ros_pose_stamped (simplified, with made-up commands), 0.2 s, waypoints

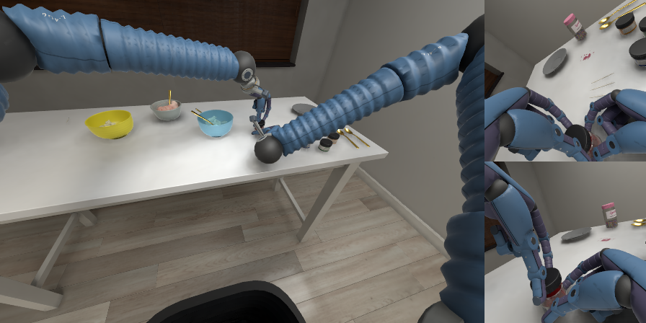R 732 -264 15, 88 19 -43, 26 -96 11, 21, tips 14 17 145, 13 69 142, 6 38 66, -9 36 57. L 739 -263 61, 2 -3 -100, -54 84 -4, 26, tips 15 -12 144, 15 -69 142, 6 -38 67, -10 -36 58. Camera 151 -25 377, 73 -21 -66, -25 -97 4
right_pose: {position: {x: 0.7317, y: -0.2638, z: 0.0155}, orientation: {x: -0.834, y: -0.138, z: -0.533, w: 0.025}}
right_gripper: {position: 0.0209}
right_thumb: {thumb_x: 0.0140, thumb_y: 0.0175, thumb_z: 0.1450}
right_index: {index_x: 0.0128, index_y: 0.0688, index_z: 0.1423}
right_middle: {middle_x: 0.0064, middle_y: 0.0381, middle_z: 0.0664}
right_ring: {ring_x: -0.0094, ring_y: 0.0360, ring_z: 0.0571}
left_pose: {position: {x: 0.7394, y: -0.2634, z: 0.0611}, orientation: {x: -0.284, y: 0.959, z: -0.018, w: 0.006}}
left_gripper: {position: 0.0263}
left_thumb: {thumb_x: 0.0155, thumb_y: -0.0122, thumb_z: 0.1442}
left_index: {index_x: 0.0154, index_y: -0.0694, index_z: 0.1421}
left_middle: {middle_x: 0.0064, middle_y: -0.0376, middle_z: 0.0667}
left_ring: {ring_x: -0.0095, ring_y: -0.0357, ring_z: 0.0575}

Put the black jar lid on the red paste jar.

right_pose: {position: {x: 0.7318, y: -0.2641, z: 0.0140}, orientation: {x: -0.835, y: -0.137, z: -0.533, w: 0.026}}
right_gripper: {position: 0.0059}
right_thumb: {thumb_x: 0.0132, thumb_y: 0.0476, thumb_z: 0.1431}
right_index: {index_x: 0.0177, index_y: 0.0359, index_z: 0.1294}
right_middle: {middle_x: 0.0064, middle_y: 0.0374, middle_z: 0.0647}
right_ring: {ring_x: -0.0093, ring_y: 0.0354, ring_z: 0.0572}
left_pose: {position: {x: 0.7399, y: -0.2633, z: 0.0551}, orientation: {x: -0.284, y: 0.959, z: -0.018, w: 0.006}}
left_gripper: {position: 0.0113}
left_thumb: {thumb_x: 0.0155, thumb_y: -0.0239, thumb_z: 0.1452}
left_index: {index_x: 0.0162, index_y: -0.0582, index_z: 0.1394}
left_middle: {middle_x: 0.0066, middle_y: -0.0376, middle_z: 0.0660}
